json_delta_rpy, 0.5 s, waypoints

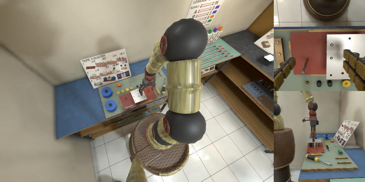R 390 -133 920, 0 1 -100, 7 100 1, 107. Camera 33 160 1728, 43 -23 -87, -47 -88 0

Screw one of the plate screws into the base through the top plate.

{"arm": {"position": {"x": -29.4, "y": -114.7, "z": -32.8}, "rotation": {"roll": -0.6, "pitch": 0.2, "yaw": 2.9}, "grip": 0.34}}
